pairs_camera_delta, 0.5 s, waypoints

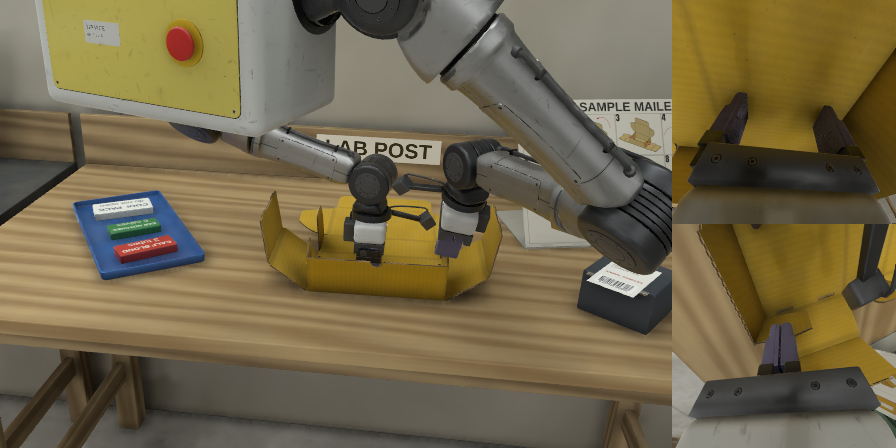R 187 40 1181, -14 76 64, 17 -61 77, 0. L 61 80 1281, -2 91 41, -12 40 -91, 82. Base. Camera 608, 2 -91 -41

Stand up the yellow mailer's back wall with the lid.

R: position x=+11 y=-50 z=+55 rotation rx=-3.6 ry=-0.8 rz=+0.2 grip=+5 | L: position x=-2 y=+11 z=+3 rotation rx=+0.0 ry=+0.4 rz=+0.4 grip=+1 | base forward=+0 left=+0 turn_left=+0.0
